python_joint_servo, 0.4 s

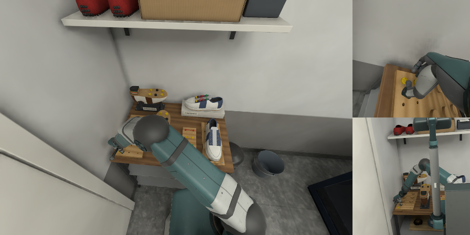R joints -60 55 89 -2 0, 369 574 40, 0 0 -100, 49 87 0, 17, tips 17 24 106, 17 70 108, 6 43 74. Torso joints 652. Base. Head 5 50. Camera 17 180 813, 64 6 -77, 9 -100 0
arm.servo_j([-1.053, 0.959, 1.558, -0.026, -0.002])
arm.gripper.move(0.017)
arm.move_thumb(0.017, 0.024, 0.106)
arm.move_index(0.017, 0.070, 0.108)
arm.move_middle(0.006, 0.043, 0.074)
torso.move(0.652)
base.move(0.000, 0.000, 0.000)
head.move(0.088, 0.874)

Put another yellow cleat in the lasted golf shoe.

arm.servo_j([-1.050, 1.016, 1.537, -0.062, -0.004])
arm.move_thumb(0.016, 0.025, 0.107)
head.move(0.089, 0.874)
